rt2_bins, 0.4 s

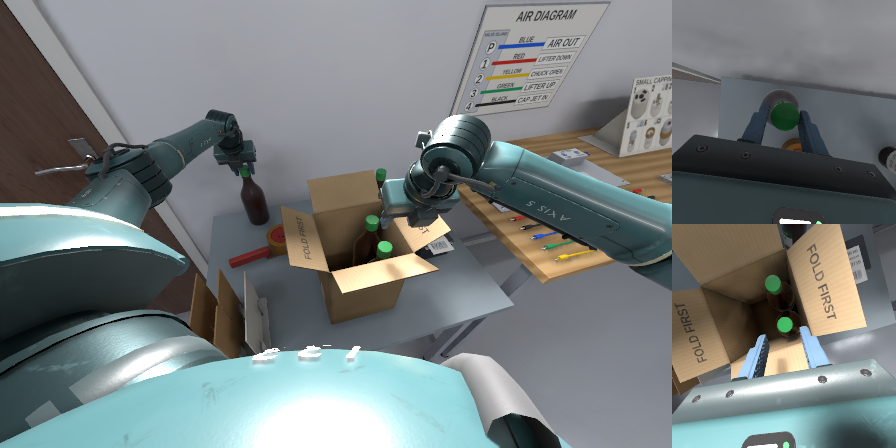R 452 90 355, 29 24 -93, 60 -80 -2, 44. L 562 639 231, 30 24 -92, 63 -78 0, 40. Base. Head 29 46. Camera 100 38 690, 61 33 -72, 48 -88 0

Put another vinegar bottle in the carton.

0 128 128 128 128 128 128 151 128 128 128 128 128 128 255 128 128 128 128 128
